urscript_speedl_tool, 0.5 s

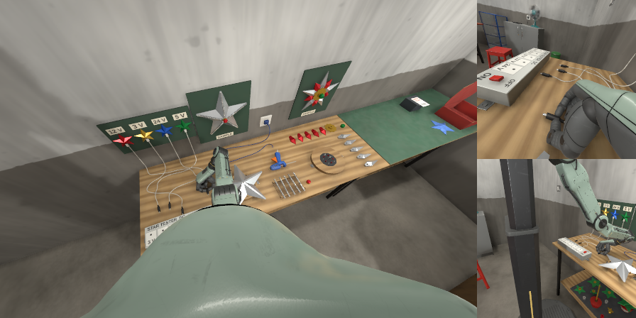R -193 920 390, 10 91 -39, -97 0 -24, 1, tips 24 40 127, 25 67 129, 8 53 87, -13 48 77. Base. Camera 916, 0 83 56, 100 0 0

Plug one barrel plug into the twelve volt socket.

speedl(in_tool([0.006, 0.003, -0.015, 0.02, -0.03, 0.04]), a=5)
rq_move(255)
set_thumb([-0.002, 0.005, -0.002])
set_index([0.001, -0.005, 0.000])
set_middle([0.000, 0.000, -0.012])
set_ring([0.000, 0.002, -0.009])
set_base([0.000, 0.000, 0.000])
